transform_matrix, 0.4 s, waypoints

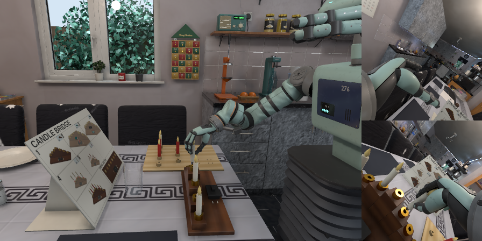R 553 -50 157, 32 10 -94, 91 23 34, 10, tips 12 28 104, 20 50 105, 5 51 105. L 457 356 504, 85 -51 -15, -52 -85 -4, 81, tips 13 10 103, 18 -89 104, 3 -89 105. Base. Camera 637 672 464, -5 -96 -26, -100 5 2
right matrix: -0.246 0.915 0.321 0.553 0.969 0.226 0.100 -0.050 0.019 0.336 -0.942 0.157; gripper: 0.010; thumb: 0.012 0.028 0.104; index: 0.020 0.050 0.105; middle: 0.005 0.051 0.105
left matrix: 0.107 -0.517 0.849 0.457 -0.111 -0.855 -0.507 0.356 0.988 -0.040 -0.149 0.504; gripper: 0.081; thumb: 0.013 0.010 0.103; index: 0.018 -0.089 0.104; middle: 0.003 -0.089 0.105
base: 0.000 0.000 0.000

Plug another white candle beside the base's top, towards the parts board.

right matrix: -0.238 0.915 0.325 0.554 0.971 0.218 0.097 -0.050 0.018 0.338 -0.941 0.155; gripper: 0.000; thumb: 0.014 0.037 0.101; index: 0.019 0.046 0.103; middle: 0.005 0.047 0.103
left matrix: 0.106 -0.516 0.850 0.457 -0.113 -0.855 -0.506 0.356 0.988 -0.042 -0.149 0.504
